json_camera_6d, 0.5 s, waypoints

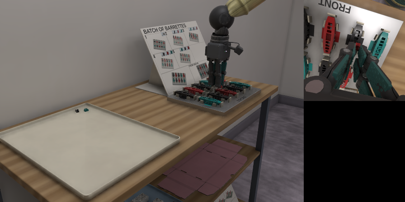R 243 -75 1102, -1 94 35, -67 25 -69, 9. Base. Camera 411, -1 -93 -35
{"arm": {"position": [0.243, -0.075, 1.102], "rotation": [0.739, 0.239, -0.630, -0.674, 0.253, -0.694], "gripper": 0.009}, "base": [0.000, 0.000, 0.000]}

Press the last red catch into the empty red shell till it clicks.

{"arm": {"position": [0.283, -0.084, 1.154], "rotation": [0.759, 0.229, -0.609, -0.651, 0.271, -0.709], "gripper": 0.000}, "base": [0.000, 0.000, 0.000]}
